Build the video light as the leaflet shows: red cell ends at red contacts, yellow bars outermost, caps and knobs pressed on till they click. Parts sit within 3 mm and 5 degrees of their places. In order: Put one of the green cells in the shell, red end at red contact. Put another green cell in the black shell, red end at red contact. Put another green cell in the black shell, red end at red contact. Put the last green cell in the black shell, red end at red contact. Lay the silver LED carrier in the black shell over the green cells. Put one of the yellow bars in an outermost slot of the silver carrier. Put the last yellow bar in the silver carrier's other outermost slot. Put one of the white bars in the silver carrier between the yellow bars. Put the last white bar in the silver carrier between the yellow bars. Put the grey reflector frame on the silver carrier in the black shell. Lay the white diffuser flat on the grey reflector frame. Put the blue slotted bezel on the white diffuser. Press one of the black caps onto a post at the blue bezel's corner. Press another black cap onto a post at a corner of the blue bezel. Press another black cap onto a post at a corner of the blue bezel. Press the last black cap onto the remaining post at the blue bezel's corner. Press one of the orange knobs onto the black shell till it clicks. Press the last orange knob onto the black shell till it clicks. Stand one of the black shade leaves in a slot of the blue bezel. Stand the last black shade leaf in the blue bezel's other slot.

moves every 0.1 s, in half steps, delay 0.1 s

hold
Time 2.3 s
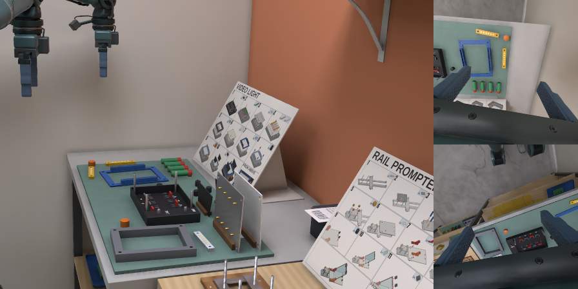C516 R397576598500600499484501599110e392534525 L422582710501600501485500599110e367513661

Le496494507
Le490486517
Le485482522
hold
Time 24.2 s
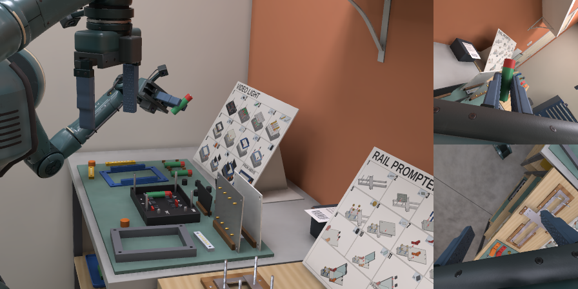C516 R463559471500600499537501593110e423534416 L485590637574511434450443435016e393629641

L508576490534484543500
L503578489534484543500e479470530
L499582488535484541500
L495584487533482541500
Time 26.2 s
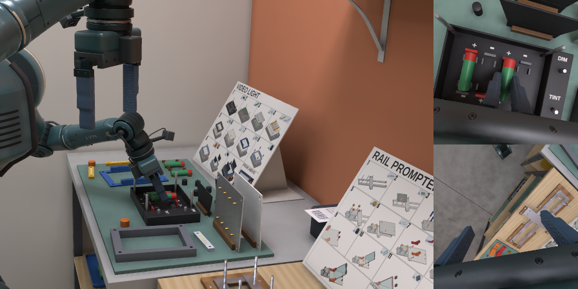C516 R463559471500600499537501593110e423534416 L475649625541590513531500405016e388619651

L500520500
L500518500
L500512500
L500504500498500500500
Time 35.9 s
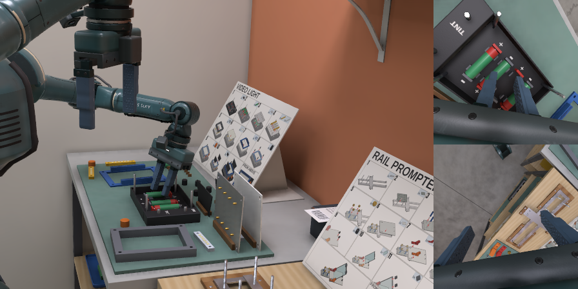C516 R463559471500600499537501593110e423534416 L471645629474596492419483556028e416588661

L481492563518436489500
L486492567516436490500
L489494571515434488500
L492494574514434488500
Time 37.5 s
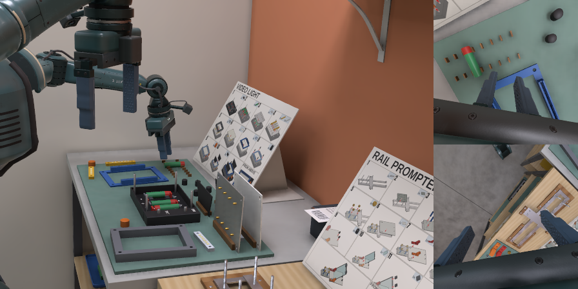C516 R463559471500600499537501593110e423534416 L472641696517598506479509403028e393575669

L527506565493440481500
L518508547492450484500
L511510528495464487500
L507506513496478493500
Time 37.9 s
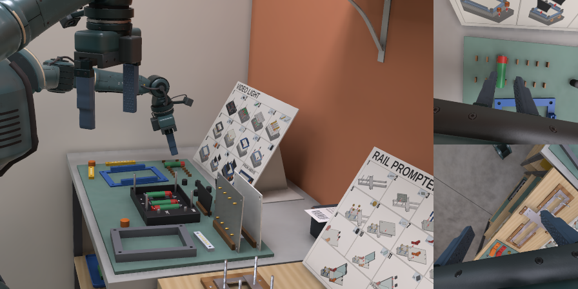C516 R463559471500600499537501593110e423534416 L477642710526596509522503402028e398579668

L503504503499490496500
hold
hold
hold
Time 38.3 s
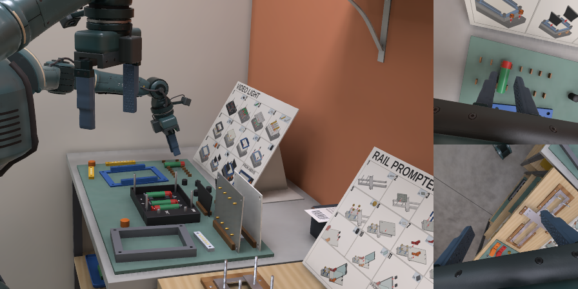C516 R463559471500600499537501593110e423534416 L478644712529595510532501405028e398579668

L498516499500502500500
L498532499
L498540499498500499500
L498538500
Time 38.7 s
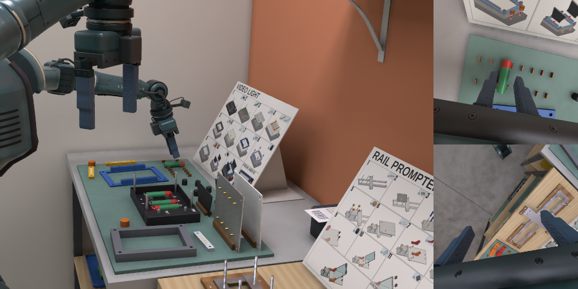C516 R463559471500600499537501593110e423534416 L478648711529595510531500405028e398581668

L500532500
L500526500
L500514500
hold
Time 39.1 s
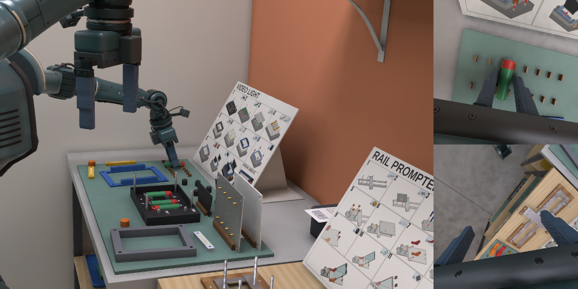C516 R463559471500600499537501593110e423534416 L478653711530595509531499405028e400583667

hold
L500500500500500500471
hold
hold
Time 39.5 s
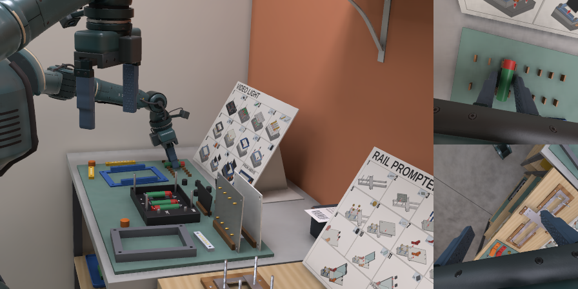C516 R463559471500600499537501593110e423534416 L478654711530595509531499405024e400583667

hold
hold
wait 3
L500478500
L500458500
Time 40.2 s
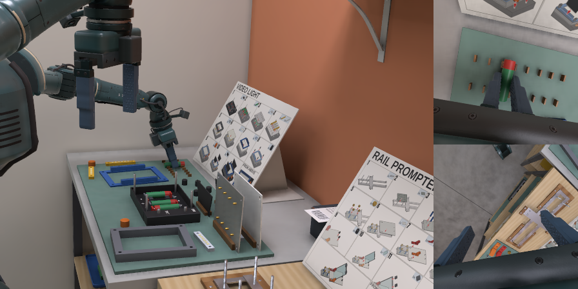C516 R463559471500600499537501593110e423534416 L478654711530595509531499405016e400583667

L500452500
L500462500
L500478500
hold
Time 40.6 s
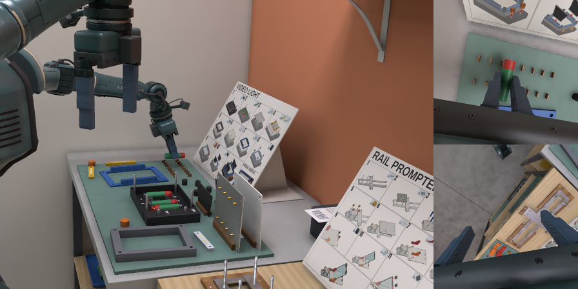C516 R463559471500600499537501593110e423534416 L478646711530595509531499405016e398580668

hold
hold
R500496500 L500496500e502492501
R500482500e500484500 L500482500e500476502
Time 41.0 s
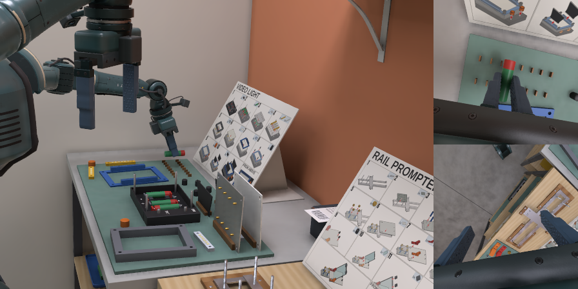C516 R463559471500600499537501593110e423534416 L478645711530595509531499405016e397579668

R500466500e500468502 L500464500e500464500
R500458500e500460500 L500458500e500460500
R500464500e500462500 L500466500e502462500
R500478500e500476498 L500480500e502476500
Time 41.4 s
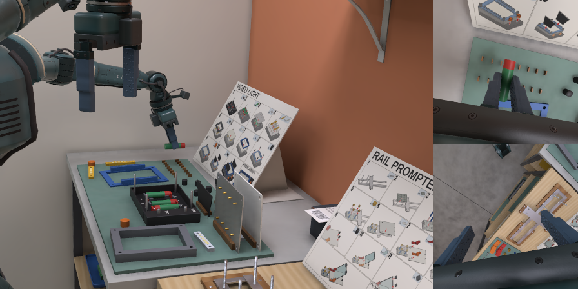C516 R463551471500600499537501593110e423528416 L477638712530595509531499405016e397573668

R500494500
hold
hold
hold
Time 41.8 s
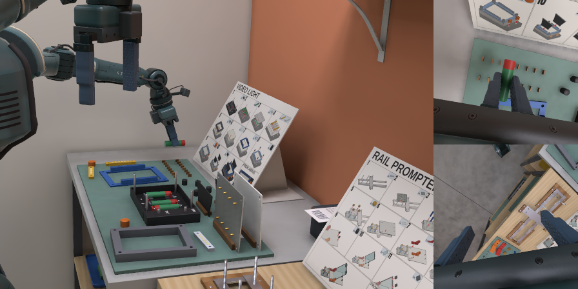C516 R463550472500600499537501593110e423525416 L478636712530595509531499405016e398570668

hold
B499498500
B496494499
B494491499
L500496498 B495492499
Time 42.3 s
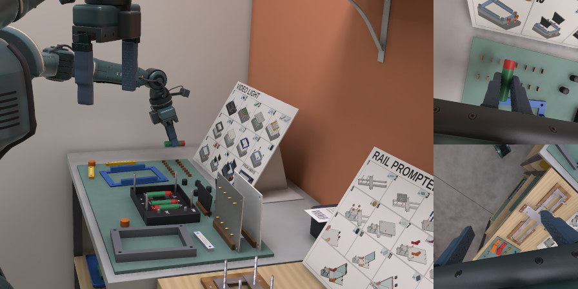C516 R462550470500600499537501593110e423525415 L477637710530595509531499405016e397570667

hold
hold
hold
hold
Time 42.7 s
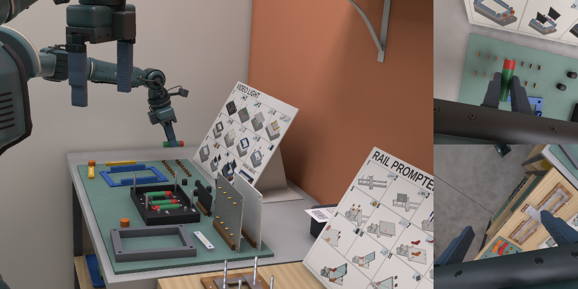C516 R461550468500600499537501593110e421525412 L476636708530595509531499405016e396570665

hold
hold
hold
L496496493503516505500
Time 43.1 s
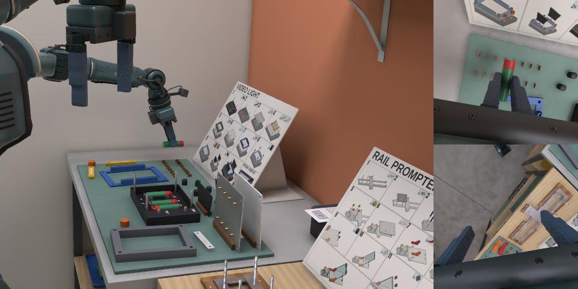C516 R461550468500600499537501593110e421525413 L476636708530595509531499405016e396570665

L491492482509534510500
L484490461512548514500
L476492444510558516500
L472496431511564518500
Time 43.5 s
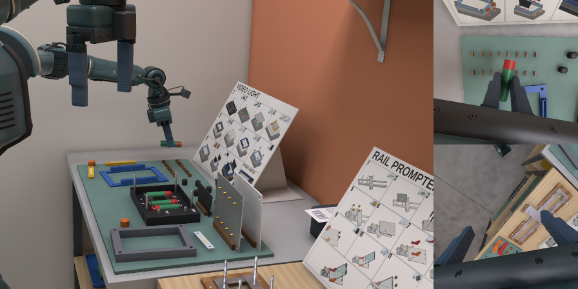C516 R461550468500600499537501593110e421525413 L474635703525596508505507400016e394568666

L471500425509566518500
L472504421506566517500
L473504418506566515500
L476504420504566516500
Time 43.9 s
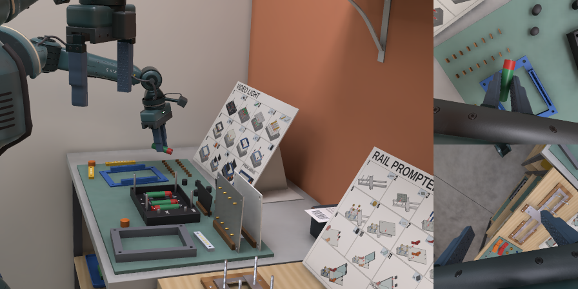C516 R461550468500600499537501593110e421525413 L468635687516599505458511410016e389564667

L478504421502566516500
L482506422502566516500
L487508425501566514500
L490508428497568513500
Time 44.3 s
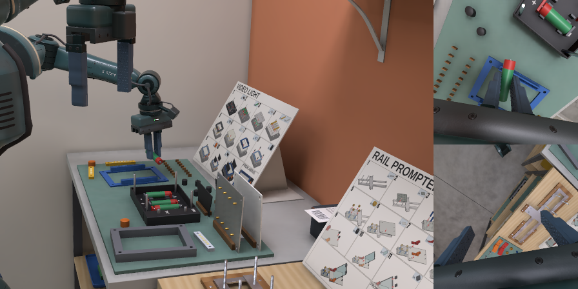C516 R461550468500600499537501593110e421525413 L464636670507600502420507441016e387563667

L493508432495568514500
L495510433495566514500
L500512436495566512500
L506512441492566510500
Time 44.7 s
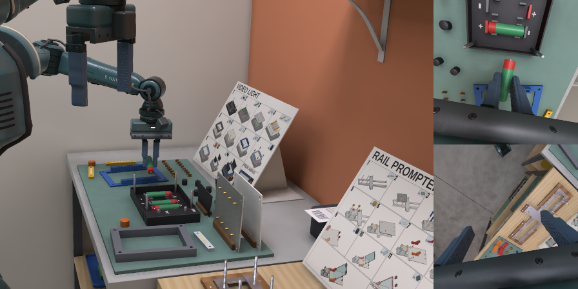C516 R461550468500600499537501593110e421525413 L463638654496600498400496491016e392567666

L509510444490566511500
L512510450490566511500
L513512453488566511500
L516514457488566509500e546522486
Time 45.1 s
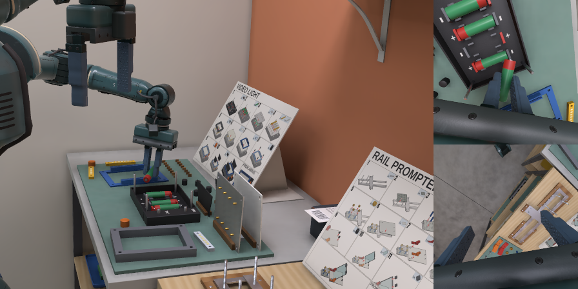C516 R461550468500600499537501593110e421525413 L465640645488599496406490533016e398572665

L519514460485566508500e546520484
L522514465484566508500
L521516470482566509500
L518518475481562507500
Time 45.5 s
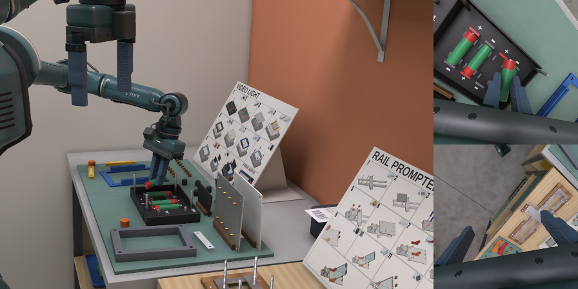C516 R461550468500600499537501593110e421525413 L469643637479597493433491574016e407577661

L516516482483556504500
L510514489486544503500
L505510495490530502500
L501506498494516501500
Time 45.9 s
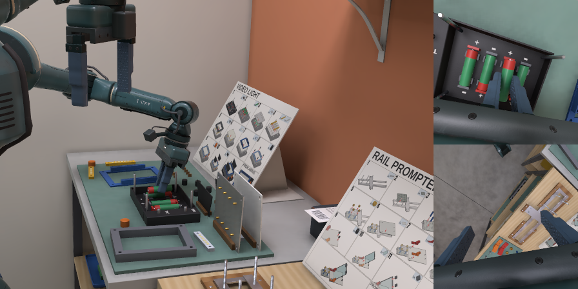C516 R461550468500600499537501593110e421525413 L472646633472596491465499593016e415582657

hold
hold
L500510500500500502500
L502518501502502501500
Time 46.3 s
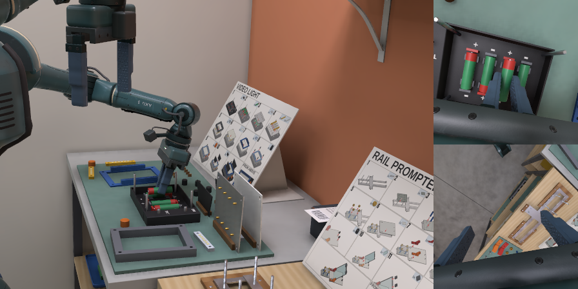C516 R461550468500600499537501593110e421525413 L472647633471595491469500595016e416582657

L502522500
L502520500
L500518500
L500516500
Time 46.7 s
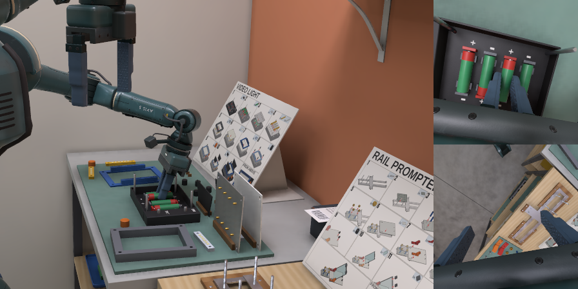C516 R461550468500600499537501593110e421525413 L472651633470595492470499595016e417584656

L500510500
hold
hold
L500502500500500500510
L500502500500500500505
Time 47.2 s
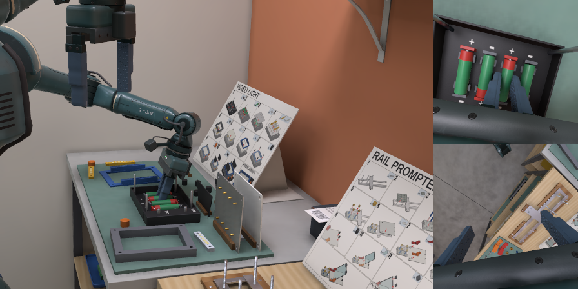C516 R461550468500600499537501593110e421525413 L472653633470595492470499595016e417585655

hold
hold
L500490500
L500472500500498500500
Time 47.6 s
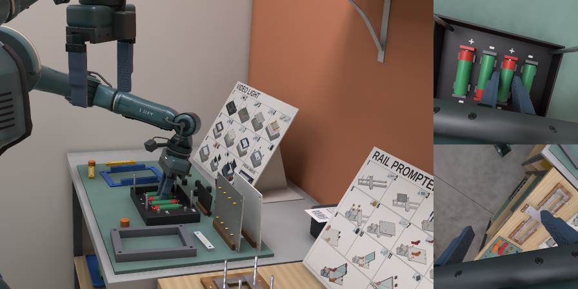C516 R461550468500600499537501593110e421525413 L472653633470595492470499595021e417585655

L507456494504488499500
L518444481510474498500
L532438463513462495500
L544438446515454494500
